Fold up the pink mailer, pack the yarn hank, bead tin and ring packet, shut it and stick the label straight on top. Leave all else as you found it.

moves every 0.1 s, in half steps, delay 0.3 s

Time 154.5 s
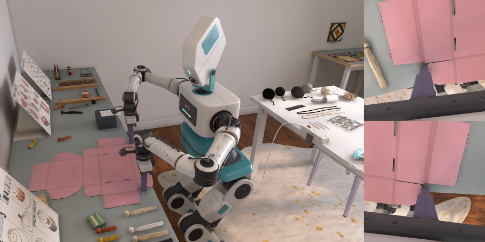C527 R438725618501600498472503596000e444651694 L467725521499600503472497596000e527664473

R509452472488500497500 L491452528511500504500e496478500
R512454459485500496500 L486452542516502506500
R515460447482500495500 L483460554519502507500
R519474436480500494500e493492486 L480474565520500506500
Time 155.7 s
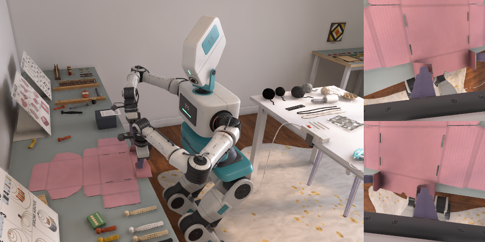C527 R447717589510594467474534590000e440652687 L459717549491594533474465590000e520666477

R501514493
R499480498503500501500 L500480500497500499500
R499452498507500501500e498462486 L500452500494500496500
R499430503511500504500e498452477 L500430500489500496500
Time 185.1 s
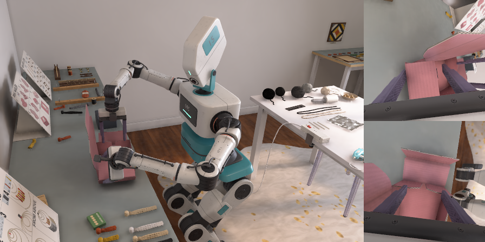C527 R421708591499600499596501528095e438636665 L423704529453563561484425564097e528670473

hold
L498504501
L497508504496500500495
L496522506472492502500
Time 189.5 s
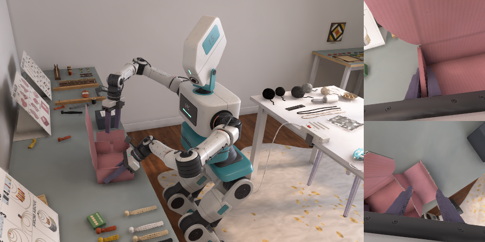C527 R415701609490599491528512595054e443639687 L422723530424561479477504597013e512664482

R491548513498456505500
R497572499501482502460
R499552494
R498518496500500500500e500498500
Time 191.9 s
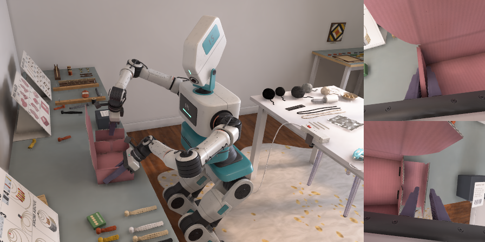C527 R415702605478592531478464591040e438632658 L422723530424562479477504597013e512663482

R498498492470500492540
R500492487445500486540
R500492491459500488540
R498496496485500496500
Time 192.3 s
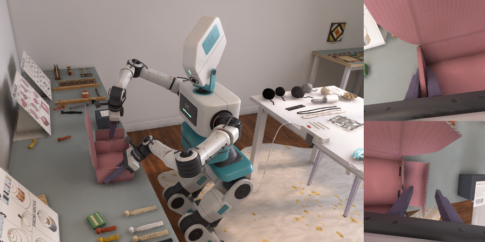C527 R415702604480596522478474594080e438633664 L422723530424562479477504597013e512663482

hold
hold
hold
hold
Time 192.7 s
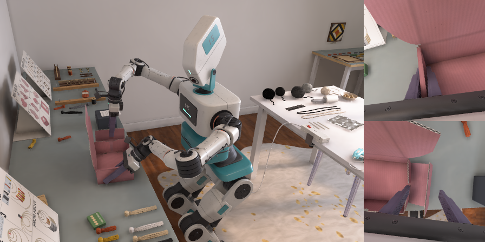C527 R415701604485599503477494597114e439636675 L422723530424562479477504597013e512663482

hold
hold
R496504497
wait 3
R467508487473496499500
R440514475445494500500
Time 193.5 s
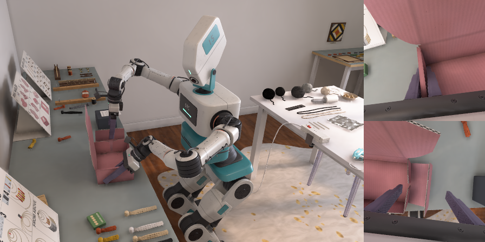C527 R415701603485599503477493597120e439636675 L422723530424562479477504597013e512663482

R441526483434498496500
R457534485432502492500e537570602
R474530477436502490500e539560583
R487520468442502490488
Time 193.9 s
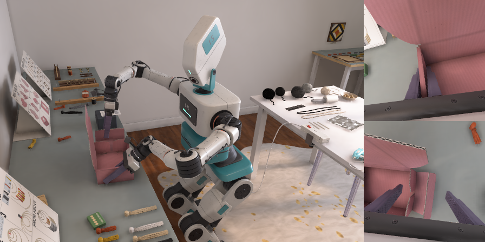C527 R406704600486595470475526593120e442646690 L422723530424562479477504597013e512663482

R497498461456504492500
R503478463470506497476
R507468463478506499500
R508470465480506500500
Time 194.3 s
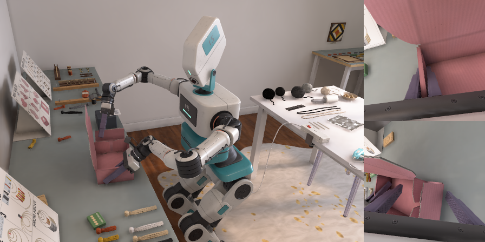C527 R403706593491573432480566573120e449657702 L422723530424562479477504597013e512664482

R508476461483506501500
R509484458485506501471
R506494471
R501500488
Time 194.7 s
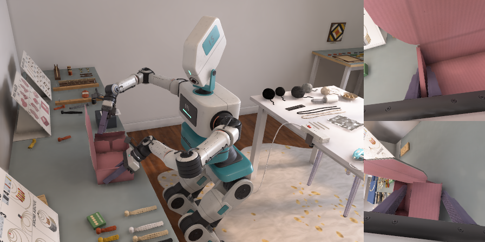C527 R405700585487562423483575564086e450658704 L422723530424562479477504597013e512664482

hold
R498506496504502503494
R501518493520508515500e490466483
R503530492537514527494
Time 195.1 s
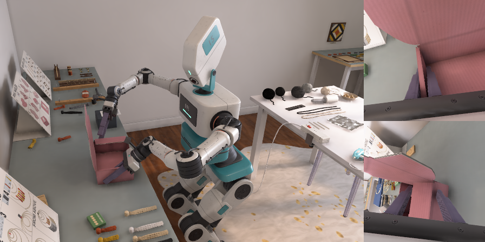C527 R406699583486561422483576562062e449659703 L422723530424562480477504597013e512664482

R501532493547518535500
R499532494552518540490
R496528495553514546500
R496528495551510547488
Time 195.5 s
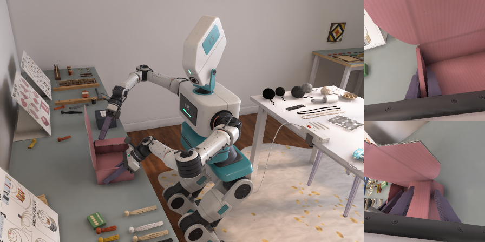C527 R407704582467573440478555580056e445650695 L421723530424562479477504597013e512664482

R490530502545508545500 L496528486496500511500
R492534502541504540492e481488398
R489536505524500528500e491500434
R491536504508498516500e493516477
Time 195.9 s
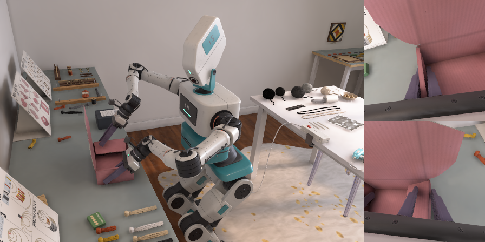C527 R406709582435572474474511596035e437643672 L421723529425562478475505597013e511664482

R494528505502500508500
hold
hold
R492524515500500500497
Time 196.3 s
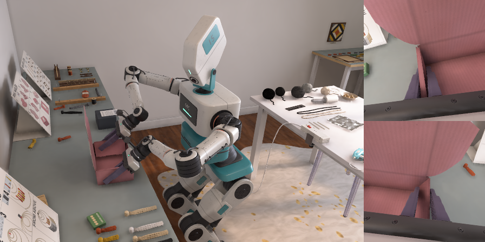C527 R404714583424562481473497596028e435644663 L422723529425562478475505597013e511663482

R488536526497500504500
R487536533503502505500
R488532530510504507500
R490534525
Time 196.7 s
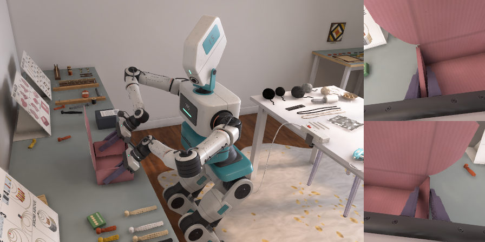C527 R404716585422559477472500596029e435646665 L422723529425562478475505597013e511663483

R490538520506504499486
R491536518
R488538521
R489542523
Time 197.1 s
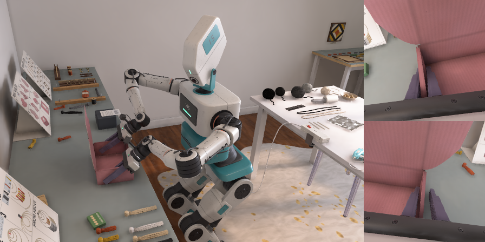C527 R404720586421557477471498596015e435649666 L421723529425562478476504597013e511663482

R487546524507506501500
hold
hold
hold
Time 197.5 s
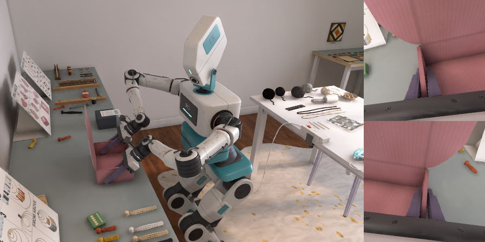C527 R404722586422559478471498596015e435650666 L421723529425562478476504597013e511663483

hold
hold
R488524517506506508507 L498518490494500511509
R490514511506506508515 L497508495494500511517
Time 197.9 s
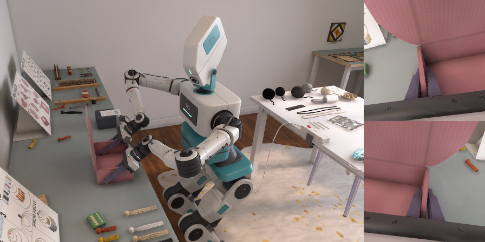C527 R404722586423560478471498596015e435650666 L421723529425562478476504597013e511663483

R494504505 L497496499
R501488502504506505500 L503482501497500508500
R523458507505504487500 L528448507507496488500e510490493
R546428514504502467500 L554414512519492465500e511476490
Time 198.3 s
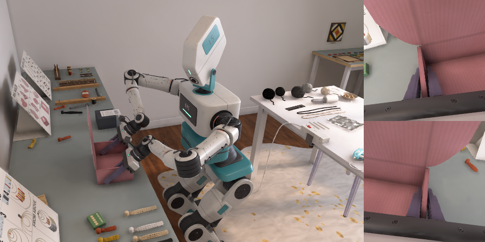C527 R404722586423560479472497596017e435649665 L421722530424562478476505597030e511663482

R558418519507500455500 L564408514520496449500
R559422521512500450500 L557418504517506446509
R560424529514498449500 L533446471507524453500
R563426541516494448500 L510476431498542463518
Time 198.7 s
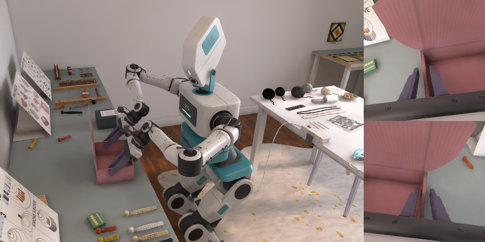C527 R414706590442580484472499596030e438639672 L433705532446583485474501596030e513657481

R566430555516492450500 L494494403494554469500
R566434566516488455500e521478535 L488502391494558474518
R567434572516488455500 L488508389493560475500
R563436568515490457500 L486508390492562477509
